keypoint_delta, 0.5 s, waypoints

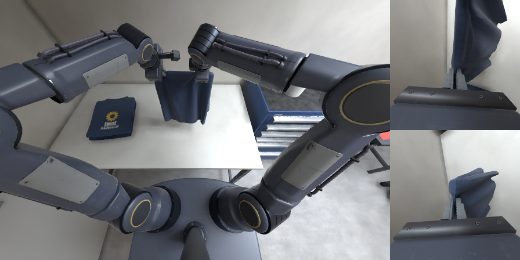R 26 333 498, 0 77 64, -4 64 -77, 7. L -137 334 506, 7 77 64, -5 64 -77, 6. Base. Head 0 57. Camera 1588, 0 84 54, 100 0 0

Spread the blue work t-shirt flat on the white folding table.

R502500500500502496501497503 L502499500501498503500504496 B505522510
